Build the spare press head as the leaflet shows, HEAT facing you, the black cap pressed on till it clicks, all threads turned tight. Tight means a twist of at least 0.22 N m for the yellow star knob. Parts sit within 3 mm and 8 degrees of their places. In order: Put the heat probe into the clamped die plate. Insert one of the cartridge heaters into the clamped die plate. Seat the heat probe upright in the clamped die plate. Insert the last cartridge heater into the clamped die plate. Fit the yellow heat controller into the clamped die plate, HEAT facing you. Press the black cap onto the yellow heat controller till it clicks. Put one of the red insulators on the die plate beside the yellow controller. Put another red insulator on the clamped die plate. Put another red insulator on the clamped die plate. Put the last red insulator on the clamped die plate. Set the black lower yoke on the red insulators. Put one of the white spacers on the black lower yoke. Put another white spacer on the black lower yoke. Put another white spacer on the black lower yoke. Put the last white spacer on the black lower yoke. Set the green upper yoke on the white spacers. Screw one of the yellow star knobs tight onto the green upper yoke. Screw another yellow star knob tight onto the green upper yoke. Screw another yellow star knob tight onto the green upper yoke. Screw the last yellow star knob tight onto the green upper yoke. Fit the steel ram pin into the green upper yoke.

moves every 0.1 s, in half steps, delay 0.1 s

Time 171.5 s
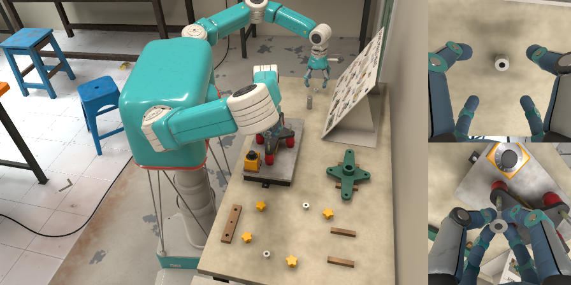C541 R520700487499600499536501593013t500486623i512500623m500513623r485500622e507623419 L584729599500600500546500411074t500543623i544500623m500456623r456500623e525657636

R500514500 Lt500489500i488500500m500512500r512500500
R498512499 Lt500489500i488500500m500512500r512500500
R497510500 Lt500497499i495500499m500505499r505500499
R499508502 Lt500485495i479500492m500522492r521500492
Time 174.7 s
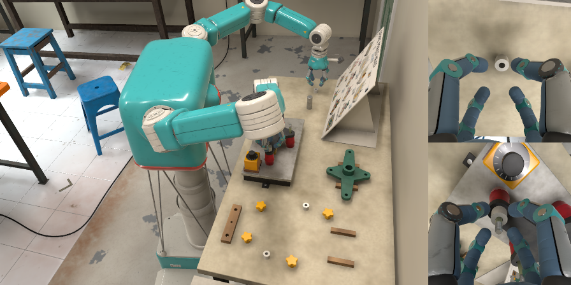C541 R520709487500600500536500593035t500475623i524500623m500523623r475500623e510628420 L584729599500600500546500411039t500526623i526500623m500474623r474500623e525657636

R519460462
R533492440500502500500e472502454
R543526424500510500500
R541542423500536500500
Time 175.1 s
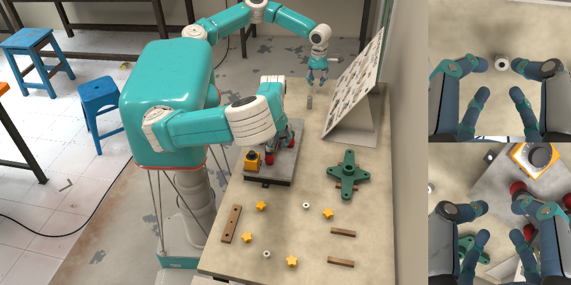C541 R526704477500600500537500593039t500474623i526500623m500526623r474500623e505626413 L584729599500600500546500411039t500526623i526500623m500474623r474500623e524657636

R537542428500562500500
R537540432498574499500
R537540435498576499500e488518476
R535540434500576500500e490518480
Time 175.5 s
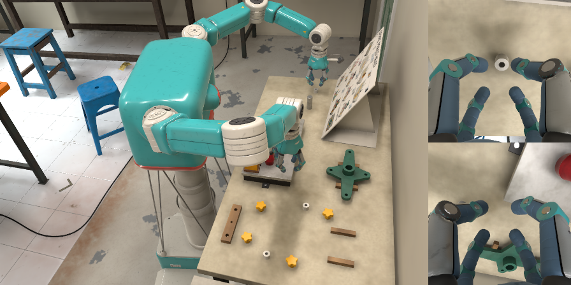C541 R535714462500600500574500568039t500474623i526500623m500526623r474500623e501632404 L584729599500600500546500411039t500526623i526500623m500474623r474500623e524657636

R535542434500576500500e492520481
R534544435500574500500
R531544443500568500500
R520538460498554499500
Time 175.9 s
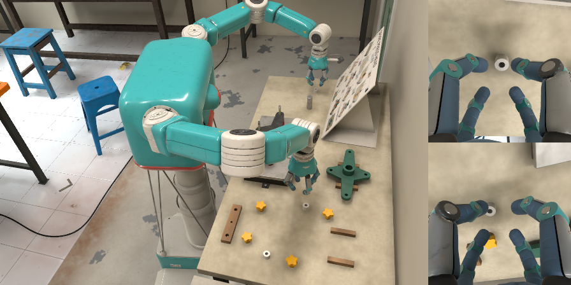C541 R543724448500600500598500519039t500474623i526500623m500526623r474500623e499637399 L584729599500600500546500411039t500526623i526500623m500474623r474500623e524657636

R511530478498536499500
R503514492500518500500
hold
R497498500
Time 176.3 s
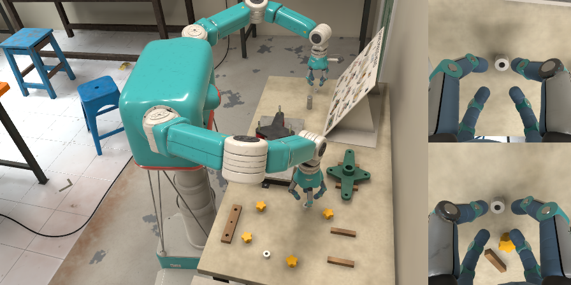C541 R545729443500600500600500495039t500474623i526500623m500526623r474500623e499641398 L584729599500600500546500411039t500526623i526500623m500474623r474500623e524657636

hold
R497500500t500504500i495500500m500496500r504500500
R498508499t500505500m500495500r505500500
R497520498i494500500m500495500
R497530498t500505500i494500500m500495500r505500500
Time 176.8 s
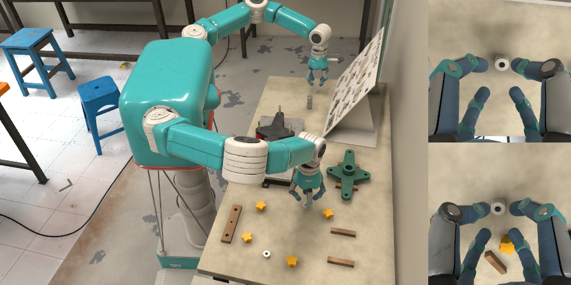C541 R545731443500600500600500496032t500478623i523500623m500523623r477500623e499641398 L584729599500600500546500411039t500526623i526500623m500474623r474500623e524657636

R497532498t500505500i494500500m500495500r505500500
R497528500t500505500i494500500m500495500r505500500e511510508
R497520500t500505500i494500500m500495500r505500500e508506506
R499512502t500505500i494500500m500495500r505500500
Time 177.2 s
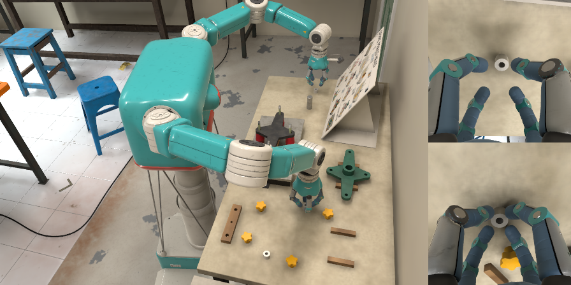C541 R545738443500600500600500496021t500483623i517500624m500518623r482500623e501644399 L584729599500600500546500411039t500526623i526500623m500474623r474500623e524657636

R499508502t500505500i494500500m500495500r505500500
Rt500501500i497500499m500499500r501500500
R498500499t500503498i493500496m500494497r506500497
Rt500506496i489500493m500489494r511500494
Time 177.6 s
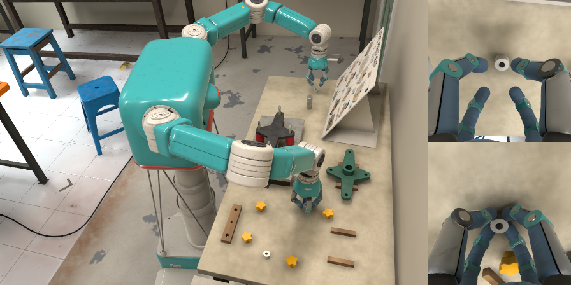C541 R545739443500600500600500496016t500486624i513500624m500516624r484500624e502645400 L584729599500600500546500411039t500526623i526500623m500474623r474500623e524656636

Rt500509495i486500492m500486492r514500492
Rr513500493
hold
Rm500488494
hold
R497496500
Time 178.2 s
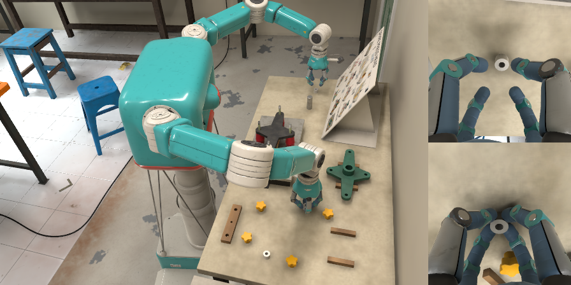C541 R545740443500600500600500496014t500487622i512500623m500514623r485500623e502645399 L584729599500600500546500411039t500526623i526500623m500474623r474500623e524656636

R499486502500504500500
R498472509500512500500
R498456529500530500500
R495446549498548499500
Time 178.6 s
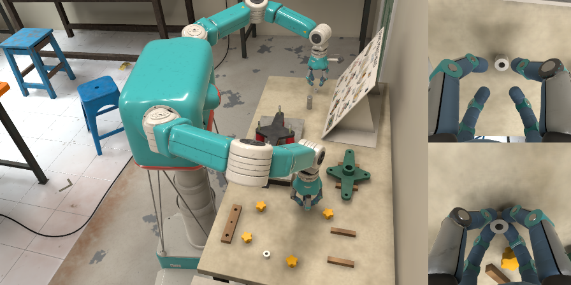C541 R545736444499600500599501489014t500487622i512500623m500514623r485500623e502644399 L584729599500600500546500411039t500526623i526500623m500474623r474500623e524656636

R495442566498560499500
R495442576501566498500e520462543
R494444581500570500500
R494444584500572500500
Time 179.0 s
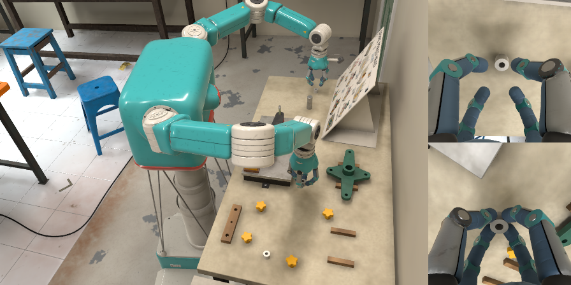C541 R544725458500600500585500447014t500487622i512500623m500514623r485500623e505637406 L584729599500600500546500411039t500526623i526500623m500474623r474500623e525657636

R494444584500570500500
R493444582501570498500
R494446584501570498500e514458564
R494446584500572500500e512458570
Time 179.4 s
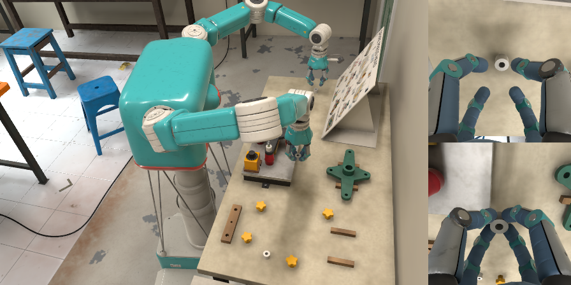C541 R543713476500600500547500412014t500487622i512500623m500514623r485500623e509629417 L584729599500600500546500411039t500526623i526500623m500474623r474500623e524657636

R494448584500572500500e509462570
R494450584501570498500e505464569
R494452584501568498500e503468572
R492458580500564500500e498470572
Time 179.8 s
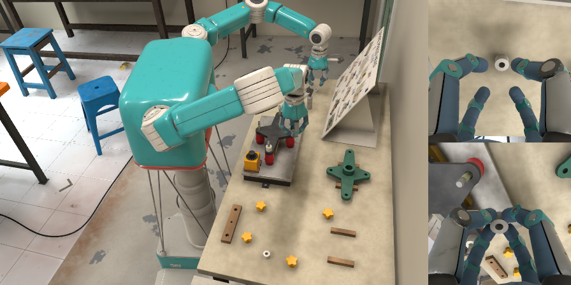C541 R542703494501600500498500400014t500487622i512500623m500514623r485500623e511621432 L584729599500600500546500411039t500526623i526500623m500474623r474500623e524656636

R493474562500550500500
R496488542501536498500
R499496522503518500500
hold
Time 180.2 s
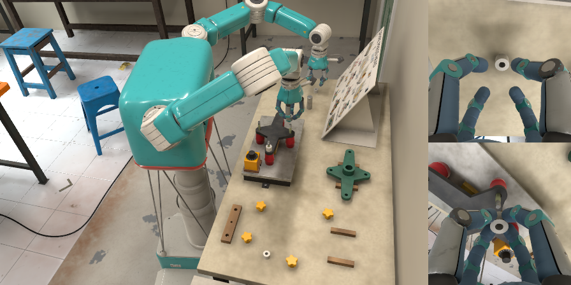C541 R541699506501600500465501406014t500487622i512500623m500514623r485500623e511616445 L584729599500600500546500411039t500526623i526500623m500474623r474500623e524656636

R498496499500500500500
hold
R498500499
R498508499501500496500
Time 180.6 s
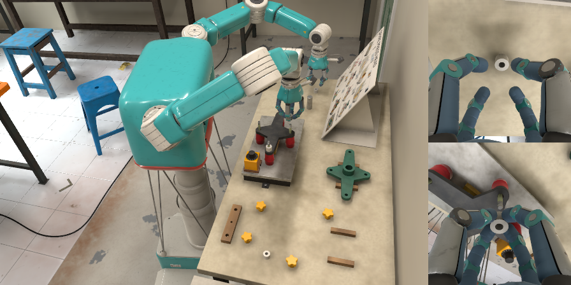C541 R541698506501600501464501407014t500487622i512500623m500514623r485500623e511616446 L584729599500600500546500411039t500526623i526500623m500474623r474500623e524656636

R498516499503500492500
R498518499503500492500
R498516499502500494500
R497512500
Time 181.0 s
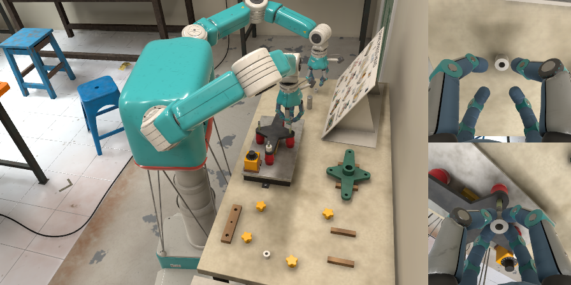C541 R541702506505600502464504407014t500487622i512500623m500514623r485500623e511617445 L584729599500600500546500411039t500526623i526500623m500474623r474500623e524656636

R497510500
R498508499
R498506499
R497506500
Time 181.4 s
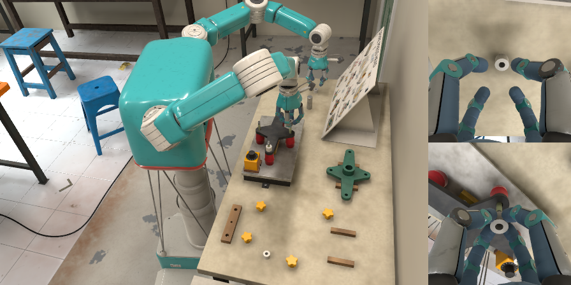C541 R541705506506600503464505407014t500487622i512500623m500514623r485500623e512617445 L584729599500600500546500411039t500526623i526500623m500474623r474500623e524656636

R496504499
hold
hold
R497508500
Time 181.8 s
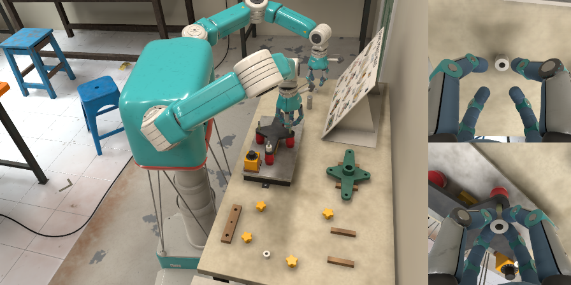C541 R541706506506600503464505407014t500487623i512500623m500514623r485500623e512618446 L584729599500600500546500411039t500526623i526500623m500474623r474500623e524656636

R497520500
R499530502498500506500
R500534500494500511500
R500526500
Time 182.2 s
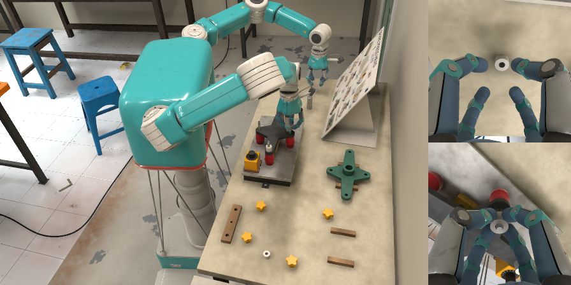C541 R541711506503600502464503407014t500487623i513500623m500514623r486500623e514620447 L584729599500600500546500411039t500526623i526500623m500474623r474500623e524656636

R499514502
R497504500
Ri488499494m499488494r512499494
hold
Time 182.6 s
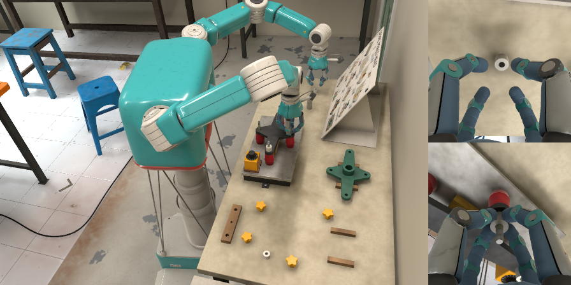C541 R541714506501600500464501407014t500487622i513500623m500514623r485500622e515624448 L584729599500600500546500411039t500526623i526500623m500474623r474500623e524656636

hold
L498510499t500495500i496500500m500504500r504500500
L498522496
L498530496t500495500i496500500m500504500r505500500
L497530498t500495500i496500500m500504500r505500500
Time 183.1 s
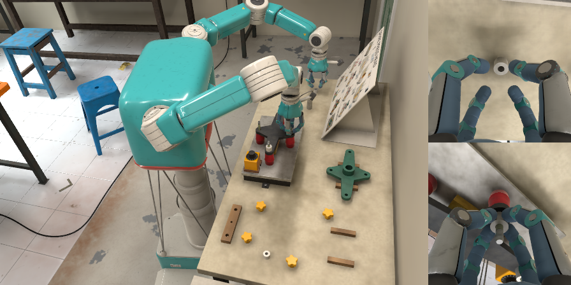C541 R541714506501600500464501407014t500487622i513500623m500514623r485500622e515624448 L584732598500600500546500411032t500522623i523500623m500477623r477500623e525658636

L497528500t500495500i496500500m500504500r505500500
L499522502t500495500i496500500m500504500r505500500
L498514499t500495500i496500500m500505500r505500500
L498508499t500495500i496500500m500505500r505500500
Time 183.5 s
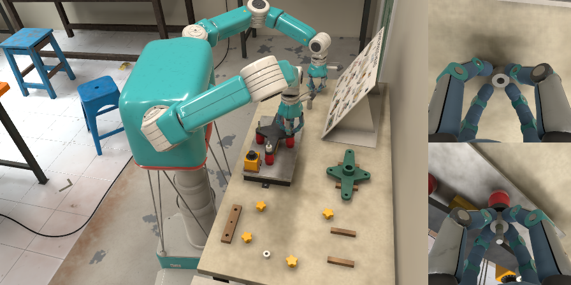C541 R541714506501600500464501407014t500487622i513500623m500514623r485500622e515624448 L584738598500600500546500411022t500516623i519500623m500481623r482500623e526661635

Lt500495500i496500500m500505500r505500500
Lt500495500i495500500m500505500r505500500
Lt500500499i495500500m500500499r501500500
Lt500498499i499500500m500502499r502500499
Lt500494497i495500497m500507496r507500496
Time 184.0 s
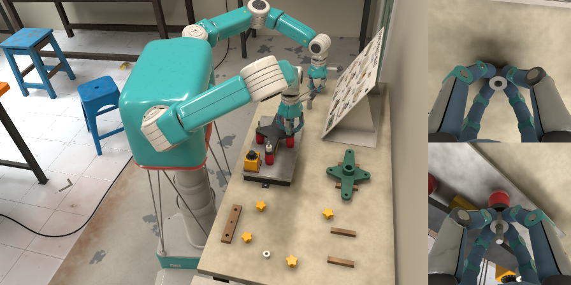C541 R541714506501600500464501407014t500487622i513500623m500514623r485500622e515624448 L584739598500600500546500411016t500513624i515500624m500483624r485500624e526662635

Lt500491496i491500495m500513495r513500494
Lt500490495i489500494m500514494r513500493
Lr512500494
Rt500506497i490499496m499491496r509499496 L498494499m500512494
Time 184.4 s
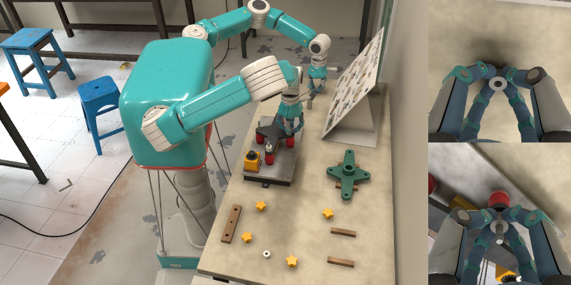C541 R541714506501600500464501407014t500487622i513500623m500514623r485500622e515624448 L584739598500600500546500411014t500512623i514500623m500485623r487500623e526662635

Rt500502499i497500499m500497499r503500499 L498484499500498500500
R498496499t500499500i501500500m500501500r499500500 L494468495500494500500
Rt500498500i502500500m500502500r498500500 L479450474500482500500e496466505
R498496499t500497500i503500500m500503500r497500500e499496502 L464438452500468500500
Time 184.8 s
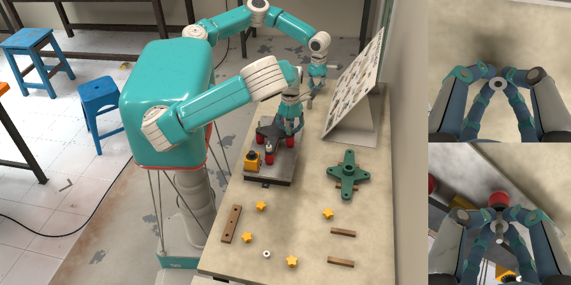C541 R541714506501600500464501407017t500485623i514500624m500515623r484500623e515624448 L583735597500600500549500413014t500512623i514500623m500485623r487500623e525660635

R497492500t500496500i504500500m500504500r496500500 L450434434500458500500
R499486502t500489500i512500500m500510500r490500500 L444434422500456500500
R498468499500498500500i510500500r492500500 L437442417500454500500
R499444492500494500500t500493500 L437444414500452500500
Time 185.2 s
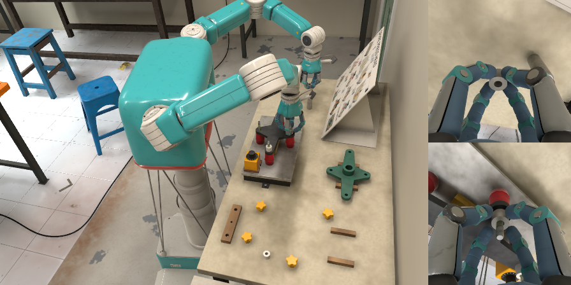C541 R541712506501600500464500407030t500478623i520500623m500521623r478500623e515623448 L573722583500600500572500431014t500512623i514500623m500485623r487500623e525651635

R489438472500492500500 L435446413500452500500
R480450444500488500500 L434448412500454500500
R473482414500484500500 L433450409500454500500
R465514391500482500500e469494406 L435450410499452502500
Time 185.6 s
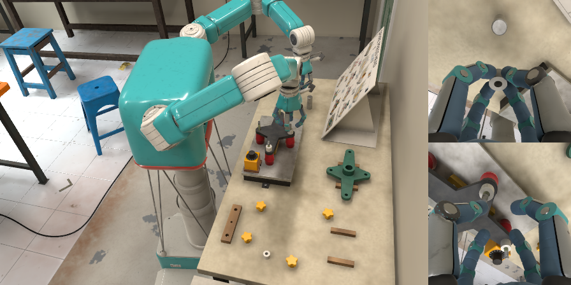C541 R539701498501600500471501404039t500474623i526500624m500526623r474500623e511617440 L559711564501600500591499459014t500512623i514500623m500485623r487500623e527645630

R461532383499482502500e464502402 L437452412499452502500
R460534381499482502500e458510400 L434454412502452501500
R461534380500482500500e452518398 L434456415502454501500
R459534378500482500500e444520399 L439462418500458500500
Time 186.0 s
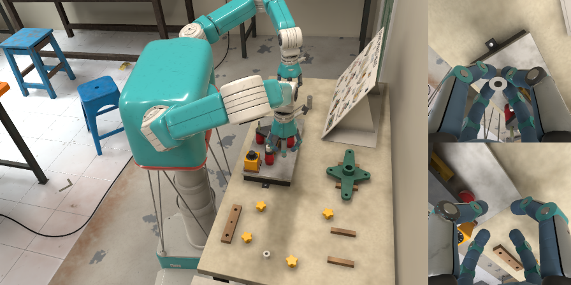C541 R531708473501600500484500401039t500474623i526500624m500526623r474500623e503617419 L545702545500600500600500493014t500512623i514500623m500485623r487500623e531638618

R460534381499482502500e438524407 L451476435500466500500
R460536381499482502500e429530411 L466490456500476500500
R463534381500482500500e420534414 L484498478500488500500
R461534380500480500500e410548414
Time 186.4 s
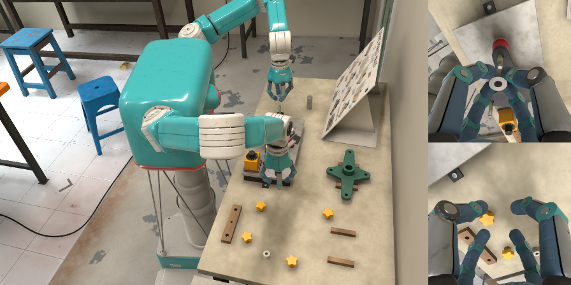C541 R523716447501600501498501400039t500474623i526500624m500526623r474500623e489622399 L536698533500600500599500515014t500512623i514500623m500485623r487500623e533633605

R461534380499480502500e402556420 L499498502
R461534380497482500500e398554435
R463532381498482499500
R465530388498482499500
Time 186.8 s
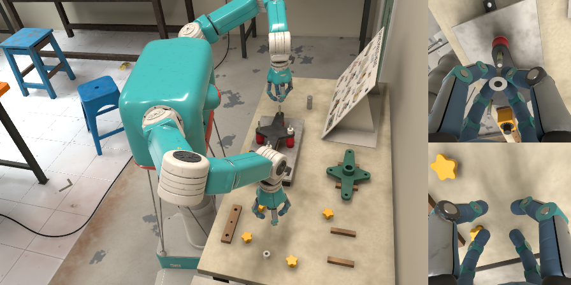C541 R515724421500600500512500401039t500474623i526500624m500526623r474500623e468633382 L536698533500600500599500515014t500512623i514500623m500485623r487500623e534633605

R471524410499486502500
R480516437499490502500
R490508470
hold
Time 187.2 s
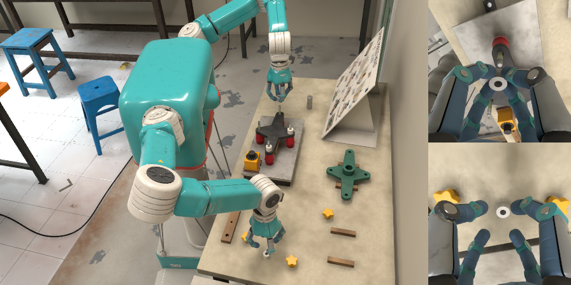C541 R510729403500600500521500402039t500474623i526500624m500526623r474500623e453638377 L536698533500600500599500515014t500512623i514500623m500485623r487500623e534633605

R498498499
hold
L498498499
L498508499502498497500
L500516500505498494500
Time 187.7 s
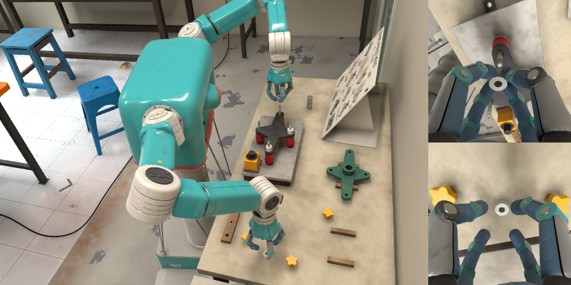C541 R509729403500600500521500402039t500474623i526500624m500526623r474500623e452638377 L536699533501600501599499516014t500512623i514500623m500485623r487500623e534633604

L501518498506500495500
L500516497
L498514499501500498500
L499510502
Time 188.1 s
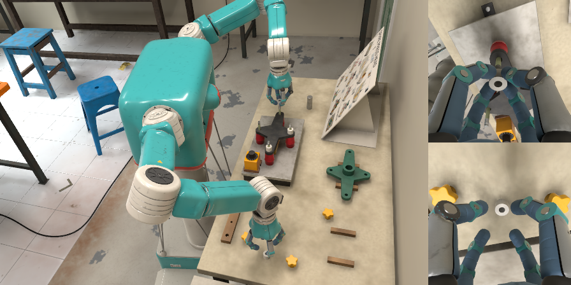C541 R509729403500600500521500402039t500474623i526500624m500526623r474500623e452638377 L536703532503600504599496516014t500512623i514500623m500485623r487500623e534634602

R499496502 L499506502
L498506499
L497506498
hold
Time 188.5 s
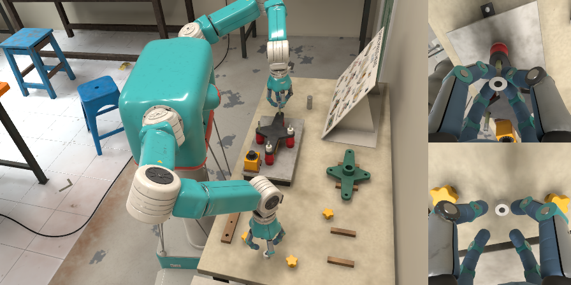C541 R509729403500600500521500402039t500474623i526500624m500526623r474500623e452638377 L536705533504600503599496516014t500512623i514500623m500485623r487500623e535635602

L497500500
hold
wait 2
L498508499
L498520499
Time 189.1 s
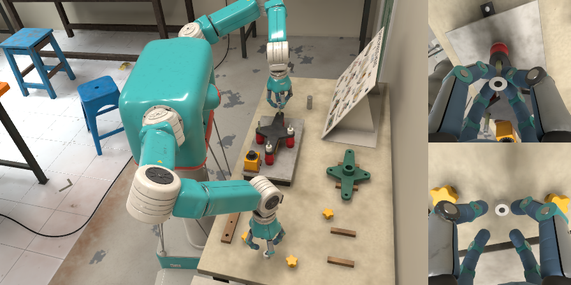C541 R510729403500600500521500402039t500474623i526500624m500526623r474500623e452638377 L536705532504600503599496516014t500512623i514500623m500485623r487500623e535635601

L499530502495500504500
L500534503491500506500i488500494m499513494r513500494
L500526503494500505500t500492496i489500495m499512495r511500495
L499514502t500493497i491500496m499510496r509500496
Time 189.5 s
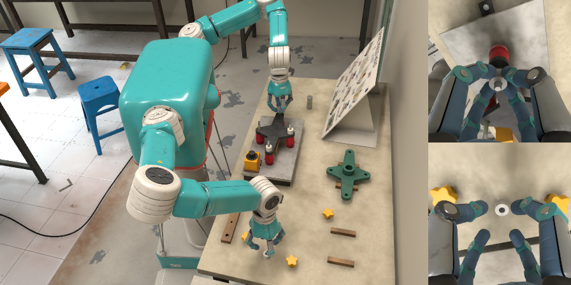C541 R510729403500600500521500402039t500474623i526500624m500526623r474500623e452638377 L536711533501600500599499516014t500512623i514500623m500485623r487500623e536639603

L498506499m499510496
Lm499511495
L499498502m499511495r510500495
Lt500491496i489500495m499513494r512500494
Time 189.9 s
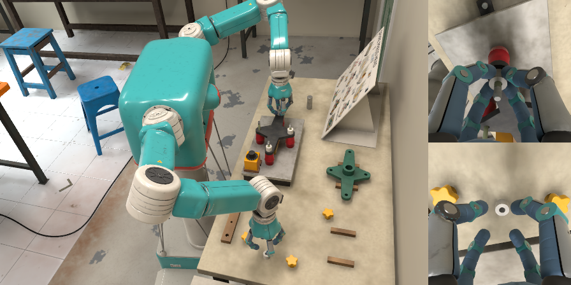C541 R509729403500600500521500402039t500474623i526500624m500526623r474500623e452638377 L536713533500600499599500516014t500512623i514500623m500485623r487500623e536641603

R498500499t500503500i495500499m500496500r504500500 Lt500490495i487500494m499515493r514500493
R499510494t500504500i494500499m500495500 Li487500493m499515493
R499522492t500504500i494500500r504500500 Lm499515493
R499530492t500504500i495500500m500495500r505500500 Lm499514493
R499532494t500504500i496500500m500495500
